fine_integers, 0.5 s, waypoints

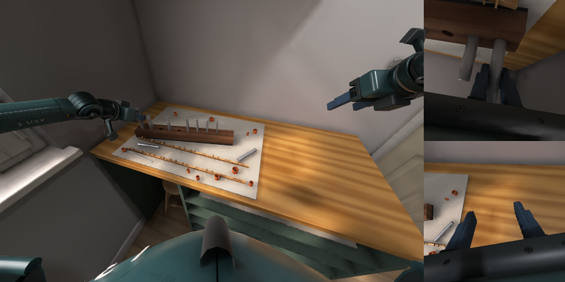R 471 -351 233, 64 -1 -77, 0 -100 1, 60. L 616 320 92, 74 -20 -64, 27 96 0, 18. Base. Head 1 42. Camera 112 2 418, 74 2 -67, 3 -100 0
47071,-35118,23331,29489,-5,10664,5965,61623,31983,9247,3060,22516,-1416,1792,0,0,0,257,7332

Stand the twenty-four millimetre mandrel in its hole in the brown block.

47110,-35039,23345,29493,-3,10653,5965,61601,32063,8576,2968,22516,-1511,0,10,17,-2,267,7332
